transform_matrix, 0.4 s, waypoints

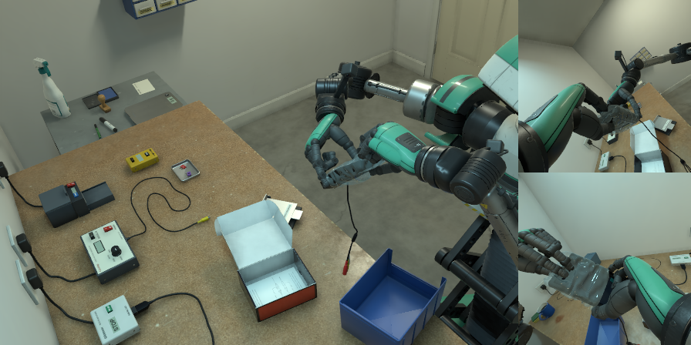R 498 -118 1239, 5 88 -47, 99 1 11, 50, tips 12 4 125, 14 95 125, 6 43 71, -10 41 63, -21 39 57. L 489 -59 1305, 15 -63 -76, -2 77 -64, 12, tips 14 -25 125, 25 -51 126, 7 -52 127, -10 -43 56, -22 -42 51. Camera 967 457 1862, -34 -69 -63, -85 52 -11
right matrix: -0.101 0.994 0.046 0.498 0.473 0.007 0.881 -0.118 0.875 0.111 -0.471 1.239; gripper: 0.050; thumb: 0.012 0.004 0.125; index: 0.014 0.095 0.125; middle: 0.006 0.043 0.071; ring: -0.010 0.041 0.063; little: -0.021 0.039 0.057
left matrix: -0.988 -0.017 0.152 0.489 -0.110 0.770 -0.628 -0.059 -0.106 -0.637 -0.763 1.305; gripper: 0.012; thumb: 0.014 -0.025 0.125; index: 0.025 -0.051 0.126; middle: 0.007 -0.052 0.127; ring: -0.010 -0.043 0.056; little: -0.022 -0.042 0.051

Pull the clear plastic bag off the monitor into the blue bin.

right matrix: -0.103 0.994 0.046 0.498 0.471 0.008 0.882 -0.120 0.876 0.113 -0.469 1.236; gripper: 0.035; thumb: 0.015 0.008 0.125; index: 0.015 0.092 0.126; little: -0.022 0.039 0.057
left matrix: -0.988 -0.017 0.151 0.489 -0.109 0.770 -0.629 -0.060 -0.105 -0.638 -0.763 1.304; gripper: 0.000; thumb: 0.016 -0.047 0.119; index: 0.022 -0.041 0.122; middle: 0.006 -0.042 0.122
